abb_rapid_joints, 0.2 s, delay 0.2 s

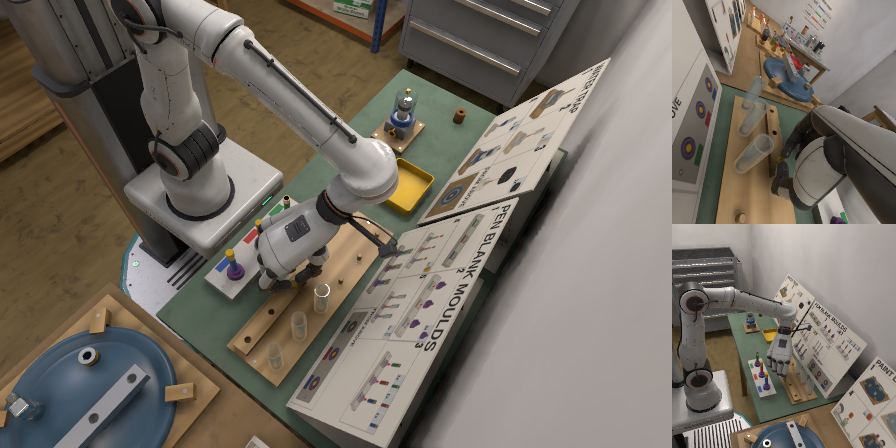R joints -5 1 114 -67 110 96, 441 -100 26, -3 -4 -100, -49 -87 5, 0, tips 25 50 155, 26 78 157, 9 62 98, -14 59 87, -31 57 79. Torso joints 296. Camera 673 -351 802, -27 45 -85, 81 58 6
MoveAbsJ [-4.9,1.5,113.7,-67.4,109.7,96.1], vmax, fine, tool0;
g_MoveTo 0.0;
Set_thumb [24.6,49.9,154.9];
Set_index [26.3,78.3,157.0];
Set_middle [9.4,62.0,97.9];
Set_ring [-14.5,58.6,87.1];
Set_little [-30.5,57.0,78.7];
Set_torso [296.5];

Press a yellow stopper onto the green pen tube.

MoveAbsJ [-6.5,-2.4,111.9,-71.1,116.5,89.6], vmax, fine, tool0;
Set_thumb [25.6,59.6,151.0];
Set_index [28.2,68.9,152.8];
Set_middle [9.4,63.0,94.4];
Set_ring [-14.4,59.7,83.6];
Set_little [-29.7,57.9,76.0];
